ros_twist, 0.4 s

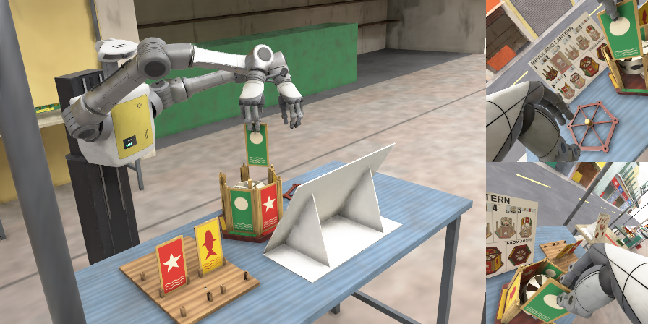R 713 -79 311, 1 -5 -100, 10 -99 5, 0, tips 17 41 134, 26 56 135, 7 58 134, -11 42 65. L 725 180 252, 0 0 -100, -82 57 0, 40, tips 14 -23 134, 26 -78 135, 7 -79 135, -11 -43 71. Base. Camera 1340 -1319 728, -45 82 -36, 89 46 -7

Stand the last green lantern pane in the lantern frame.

right_twist: {linear: {x: -0.003, y: -0.005, z: -0.020}, angular: {x: 0.00, y: 0.00, z: 0.00}}
right_gripper: {position: 0.000}
right_thumb: {thumb_x: 0.000, thumb_y: 0.000, thumb_z: 0.000}
right_index: {index_x: 0.000, index_y: 0.000, index_z: 0.000}
right_middle: {middle_x: 0.000, middle_y: 0.000, middle_z: 0.000}
right_ring: {ring_x: 0.000, ring_y: 0.000, ring_z: 0.000}
left_twist: {linear: {x: 0.000, y: 0.000, z: 0.000}, angular: {x: 0.00, y: 0.00, z: 0.00}}
left_gripper: {position: 0.040}
left_thumb: {thumb_x: 0.000, thumb_y: 0.000, thumb_z: 0.000}
left_index: {index_x: 0.000, index_y: 0.000, index_z: 0.000}
left_middle: {middle_x: 0.000, middle_y: 0.000, middle_z: 0.000}
left_ring: {ring_x: 0.000, ring_y: 0.000, ring_z: 0.000}
cmd_vel: {linear: {x: 0.000, y: 0.000}, angular: {z: 0.000}}
